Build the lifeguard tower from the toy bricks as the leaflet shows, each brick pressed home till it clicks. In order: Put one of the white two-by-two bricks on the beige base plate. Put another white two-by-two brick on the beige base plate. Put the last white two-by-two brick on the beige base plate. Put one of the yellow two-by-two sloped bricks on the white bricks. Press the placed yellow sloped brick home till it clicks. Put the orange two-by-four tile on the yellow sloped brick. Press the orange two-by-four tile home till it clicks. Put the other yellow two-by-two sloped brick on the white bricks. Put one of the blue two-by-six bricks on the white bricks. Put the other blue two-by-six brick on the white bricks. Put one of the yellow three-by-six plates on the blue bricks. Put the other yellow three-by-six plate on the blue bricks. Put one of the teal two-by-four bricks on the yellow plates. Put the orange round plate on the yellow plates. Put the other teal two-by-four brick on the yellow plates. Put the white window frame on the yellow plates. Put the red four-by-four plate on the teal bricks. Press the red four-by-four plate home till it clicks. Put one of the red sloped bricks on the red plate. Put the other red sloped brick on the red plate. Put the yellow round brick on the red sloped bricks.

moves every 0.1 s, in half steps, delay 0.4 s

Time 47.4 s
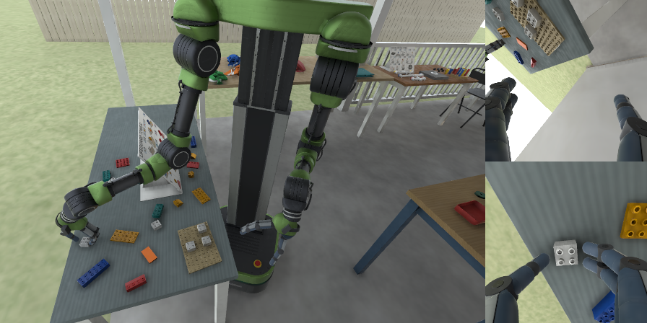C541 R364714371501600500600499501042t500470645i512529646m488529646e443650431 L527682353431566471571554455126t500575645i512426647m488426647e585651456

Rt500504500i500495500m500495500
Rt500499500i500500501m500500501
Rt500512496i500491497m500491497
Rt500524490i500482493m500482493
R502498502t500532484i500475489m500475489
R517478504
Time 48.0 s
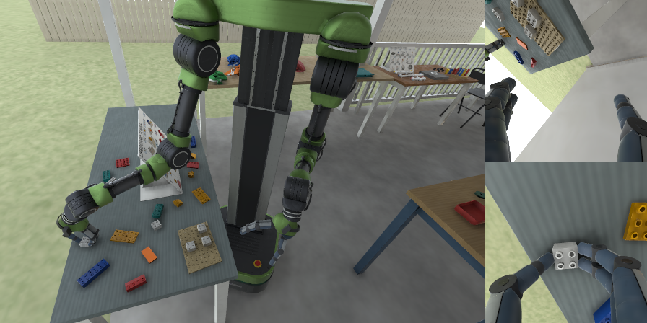C541 R364716371501600500600499501029t500476645i512522647m488522647e443650431 L527682353431566471571554455126t500575645i512426647m488426647e585651456

R541458507i500474489m500474489
R585452514500494500500
R627458519500490500500
R661472525500484500500
R676482528500480500500
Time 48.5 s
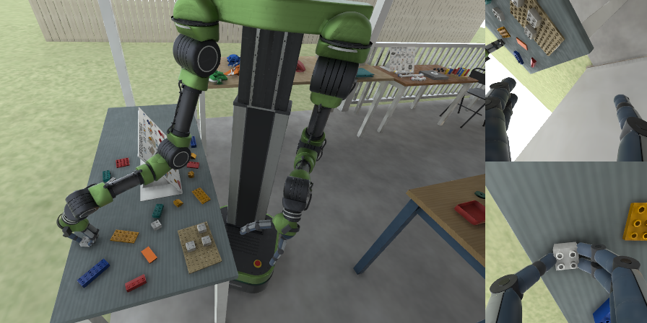C541 R364715371501600500600499501025t500479644i512521646m488521646e443650431 L527682353431566471571554455126t500575645i512426647m488426647e585651456

R683490529500478500500
R683494529500476498500
R685496528500474498500
R685496528500472498500
R685496530500472498500
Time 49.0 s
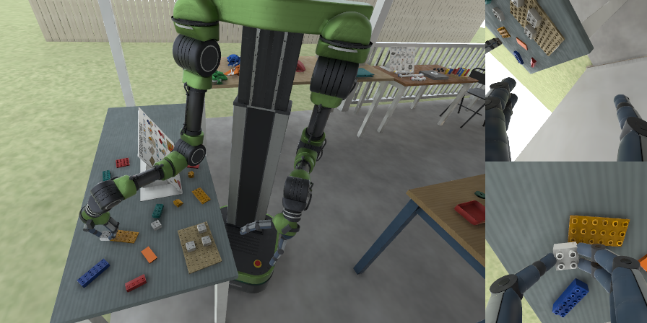C541 R387708374500600500600500508025t500479644i512521646m488521646e458655443 L527682353431566471571554455126t500575645i512426647m488426647e585651456

R685498530500474498500
R683500531502476498500
R676506528502478498500
R651520524502484498500
R615532519
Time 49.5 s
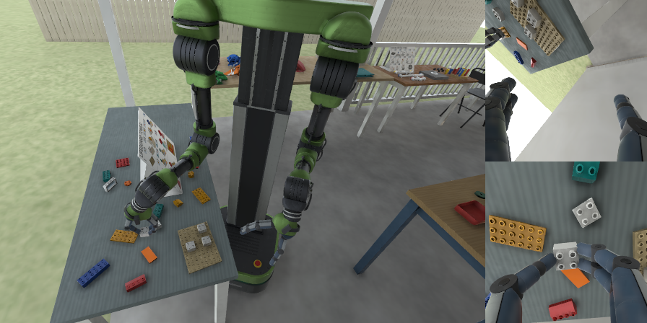C541 R423706379499600500597501525025t500479644i512521646m488521646e470655464 L527682353431566470571554455126t500575645i512426647m488426647e585651456

R572530512499496496500
hold
hold
hold
hold
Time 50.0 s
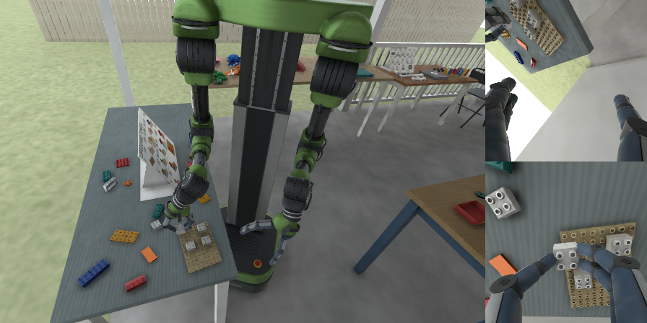C541 R454707384499600500593501538025t500479644i512521646m488521646e464653476 L527682353431566470571554454126t500575645i512426647m488426647e585651456

hold
R498506498502498498500t500529486
R495510497503496495500
R495514497503496495500
R495516497503496495500
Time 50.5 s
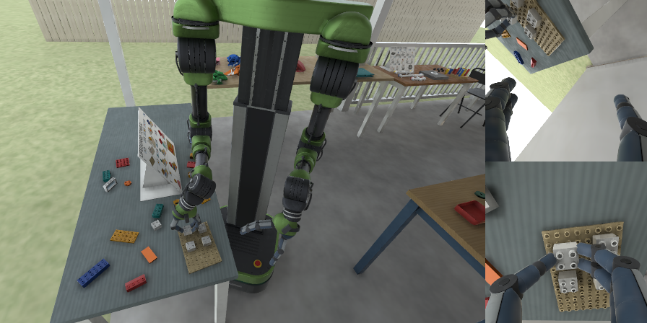C541 R459710385500600500592500538025t500479644i512521646m488521646e463653477 L527682353431566470571554454126t500575645i512426647m488426647e585651456

R496516499
R498514500
R500512500
R500510500
R500510500
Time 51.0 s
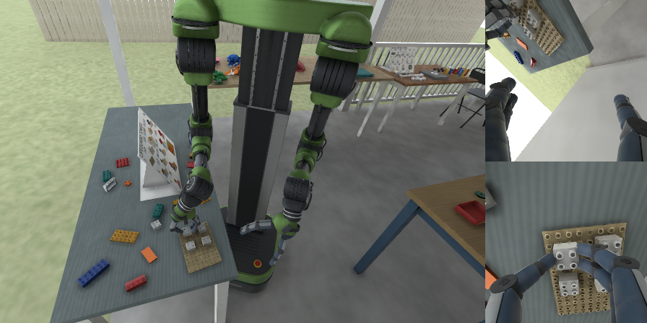C541 R458712384503600502592497540025t500479644i512521646m488521646e464653476 L527682353431566470571554454126t500575645i512426647m488426647e585651456

R500510500
R500512502
R500514502
R500518502
R500524502 L500504500
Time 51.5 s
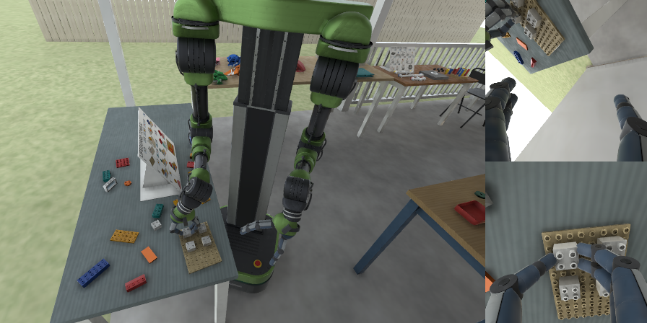C541 R458713384503600502591496540025t500479644i512521646m488521646e464653476 L527682353431566470571554454126t500575645i512426647m488426647e585651456

R500526502
R500524502
R500524502
hold
R500516502
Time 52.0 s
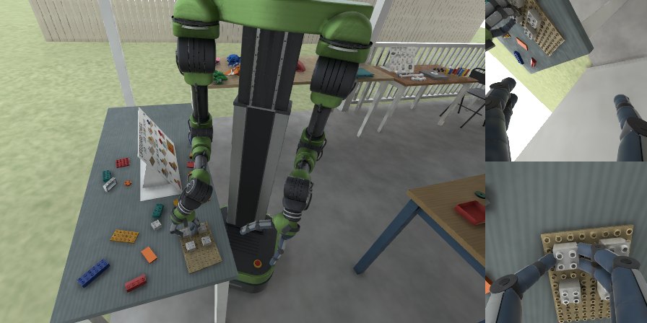C541 R458715384503600502591496540025t500479644i512521646m488521646e464653476 L527682353431566470571554454126t500575645i512426647m488426647e585651456

R500510502
R500506502
R500504502
hold
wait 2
R500502500t500523490i500481493m500481493 L494490473500498500500t500496500i500504500m500504500
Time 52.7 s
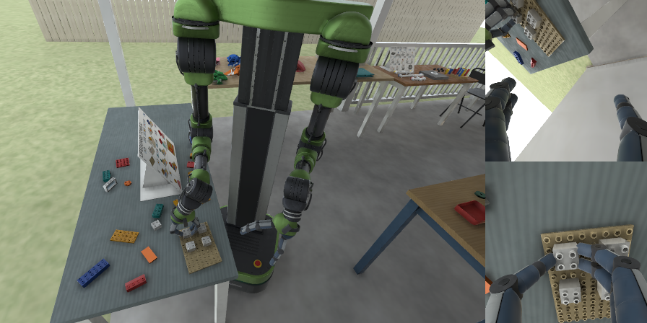C541 R458715384503600502591496540025t500479644i512521646m488521646e464653476 L527682353431566470571554454126t500575645i512426647m488426647e585651456

R500500500t500508497i500493498m500493498 L487484441502492498500t500488500i500512500m500512500
R500496500t500499500i500501500m500501500 L473500406506468490500t500488500i500512500m500512500
R498486498t500498500i500502500m500502500 L461526388511440483500t500489500i500511500m500511500
R488460492t500498500i500502500m500502500 L448548395518412478500t500489500i500511500m500511500
R470434484 L441556413521396477500t500489500i500511500m500511500
R436416469500504500500i500501500m500501500 L428550434521392485500t500489500i500511500m500511500
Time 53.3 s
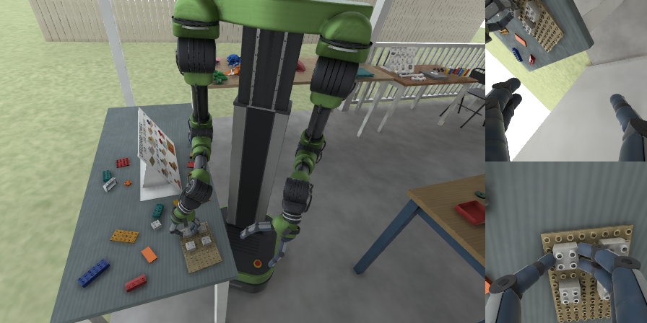C541 R458715384503600502591496540027t500478644i512522646m488522646e464653476 L526681348432566469572554456115t500567646i512435647m488435647e584652453

R401414459500508500500t500498501i500502500m500502500 L412540444518394496500t500489500i500511500m500511500
R370418461500514500500t500497501i500502500m500502500 L388534449513400513500t500489500i500511500m500511500
R352424472498516502500t500497501i500502500m500502500 L371532455512402528500t500489500i500511500m500511500
R345426494499520504500t500498501 L370538478517400539500t500496500i500503500m500503500
R343428515499520504500 L378542505527398545500t500485497i500512498m500512498
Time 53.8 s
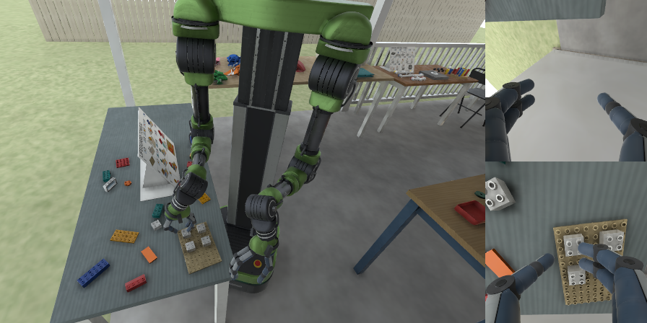C541 R452704381504600502592496540032t500476644i512524646m488524646e465654474 L516690330466578448588546511082t500550646i512451647m488451647e573656426

R346426535499522504500 L394544540541396544500t500496499i500503499m500503499
R347426549499522504500 L407544570550396538500t500484497i500513498m500513498
R349428558501524504500 L418538602559398528500t500505501i500498501m500498501
R351432566501524504500 L426532629566404518500t500506501
R352438570501526504500 L435522648565414506500i500494501m500494501
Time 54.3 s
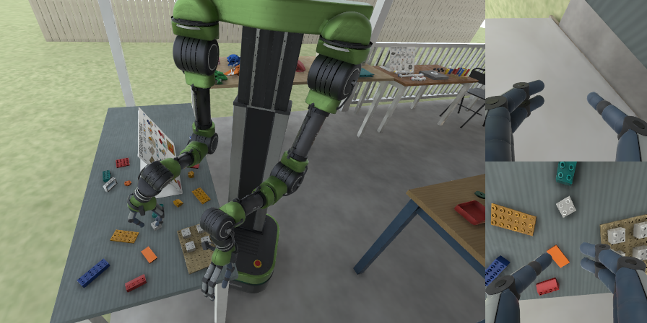C541 R424689378503600501596497529037t500472645i512526646m488527646e469655461 L492697324489581442550555567051t500534645i512465646m488465646e552651406

R355444574501526504500 L437512658561426499500
R370460568501524504500 L425508650549436499500
R390476559501518504500 L406506638536442504500
R427490541501512504500 L384506622525444511500
R460496523 L369508611516446515500
